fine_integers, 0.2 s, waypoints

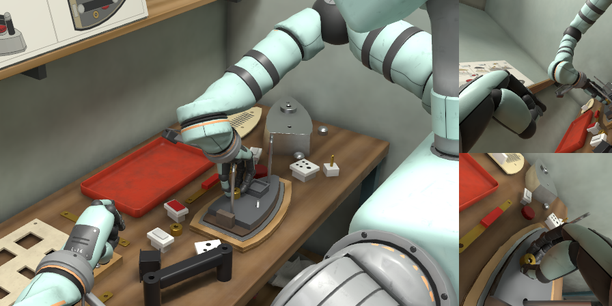R 483 -188 49, 0 0 -100, -9 -100 0, 14, tips 14 27 104, 20 54 105, 5 52 105. L 450 132 166, 34 -78 -53, -20 48 -85, 0, tips 18 -37 67, 15 -39 104, 5 -37 62. Base. Camera -43 596 650, 50 -72 -49, -82 -58 3
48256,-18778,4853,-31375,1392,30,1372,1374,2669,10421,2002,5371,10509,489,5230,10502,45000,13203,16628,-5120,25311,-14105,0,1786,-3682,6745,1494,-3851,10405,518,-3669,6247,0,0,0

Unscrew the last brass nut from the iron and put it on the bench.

48312,-18704,4778,-30812,-6107,-86,35,1387,4183,9907,1904,4723,10286,518,4712,10251,45071,13109,16607,-5139,25396,-14001,0,1784,-3696,6741,1491,-3933,10462,543,-3621,6226,5,-1,0
